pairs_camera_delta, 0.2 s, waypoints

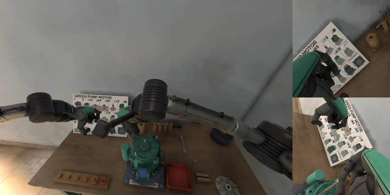R -59 125 379, 1 82 57, -62 -44 65, 0, tips 18 35 106, 19 55 108, 7 44 67, -10 42 59, -21 40 54. L -236 130 476, 1 82 57, -26 55 -79, 21, tips 17 -22 106, 17 -72 107, 7 -43 74, -10 -40 66, -21 -39 60. Base. Camera 694, 0 -82 -57

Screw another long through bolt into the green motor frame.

R: position x=+0 y=+7 z=+5 rotation rx=+0.1 ry=+0.0 rz=+0.0 grip=+1 thumb thumb_x=+1 thumb_y=+3 thumb_z=-1 index index_x=+1 index_y=-3 index_z=-2 middle middle_x=+0 middle_y=+0 middle_z=+0 ring ring_x=+0 ring_y=+0 ring_z=+0 little little_x=+0 little_y=+0 little_z=+0 | L: position x=+0 y=+0 z=+0 grip=+1 thumb thumb_x=+0 thumb_y=+0 thumb_z=+0 index index_x=+0 index_y=+0 index_z=+0 middle middle_x=+0 middle_y=-1 middle_z=-1 ring ring_x=+0 ring_y=+0 ring_z=-1 little little_x=+1 little_y=+0 little_z=-1 | base forward=+0 left=+0 turn_left=+0.0
